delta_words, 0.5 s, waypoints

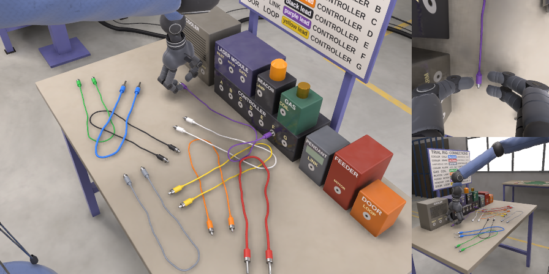R -78 846 1119, 7 98 17, -77 16 -62, 24, tips 0 -24 159, 15 23 161, -15 23 160. Base. Camera 874, 0 70 71, 100 0 0

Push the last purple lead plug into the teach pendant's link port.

R down 12 away 1 tipaway 0 open 1t500500500i500500500m500501500 B500500500
